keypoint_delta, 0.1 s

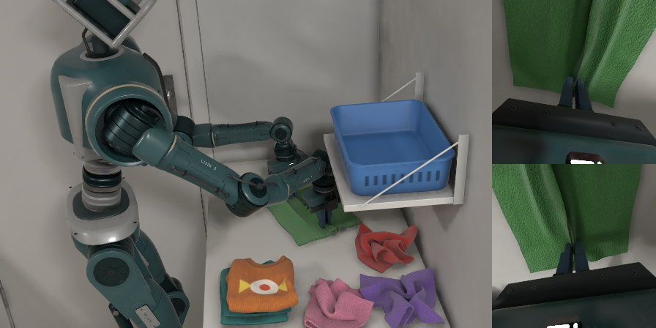R 137 1065 1587, 0 99 14, 90 -6 43, 7. L 56 1066 1753, 9 99 -9, -90 4 -43, 7. Base. Camera 1845, -4 48 88, 100 8 0

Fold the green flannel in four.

R481477491532499512524494508 L480481492524501512531492515 B500500500
